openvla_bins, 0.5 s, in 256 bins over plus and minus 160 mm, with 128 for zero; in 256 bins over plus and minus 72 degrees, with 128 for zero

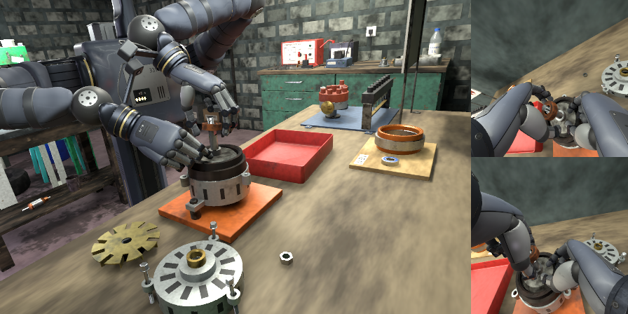R -66 -9 596, 66 39 65, 61 22 -76, 7, tips 16 31 124, 15 62 126, 6 44 74, -10 40 66, -21 39 60. L -50 -57 599, 15 93 34, -94 3 33, 52, tips 15 -13 124, 24 -81 125, 6 -81 126, -10 -40 66, -21 -39 60. Camera 345, -9 -92 -37

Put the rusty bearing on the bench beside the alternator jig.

128 128 128 128 128 128 32 127 127 128 128 128 128 128 128 128 128 128 128 128 128 128 128 129 128 128 128 128 95 128 122 128 128 135 128 128 136 127 128 128 128 128 128 128
